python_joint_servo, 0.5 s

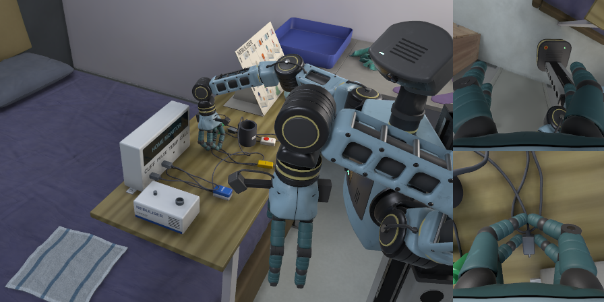R joints 93 55 -121 54 115 -80 -65, 488 -475 27, -19 12 -97, 53 85 0, 0, tips 18 -7 128, 19 6 127, -19 15 130, -19 -16 130. L joints 17 138 11 102 -36 104 -74, 322 349 437, 0 0 -100, 0 -100 0, 112, tips 19 66 131, 19 -66 131, -19 -66 131, -19 66 131. Torso joints 685. Base. Camera 404 812 932, 2 -81 -58, -100 -6 4
right.servo_j([1.616, 0.958, -2.112, 0.934, 2.007, -1.396, -1.136])
right.gripper.move(0.000)
right.move_thumb(0.018, -0.007, 0.128)
right.move_index(0.019, 0.006, 0.127)
right.move_middle(-0.019, 0.015, 0.130)
right.move_ring(-0.019, -0.016, 0.130)
left.servo_j([0.291, 2.416, 0.186, 1.777, -0.630, 1.818, -1.288])
left.gripper.move(0.112)
left.move_thumb(0.019, 0.066, 0.131)
left.move_index(0.019, -0.066, 0.131)
left.move_middle(-0.019, -0.066, 0.131)
left.move_ring(-0.019, 0.066, 0.131)
torso.move(0.685)
base.move(0.000, 0.000, 0.000)

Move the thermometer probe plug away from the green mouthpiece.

right.servo_j([1.628, 0.941, -2.104, 0.999, 1.970, -1.385, -1.162])
right.move_thumb(0.018, -0.009, 0.129)
right.move_index(0.019, 0.007, 0.128)
right.move_middle(-0.019, 0.011, 0.129)
right.move_ring(-0.019, -0.011, 0.129)
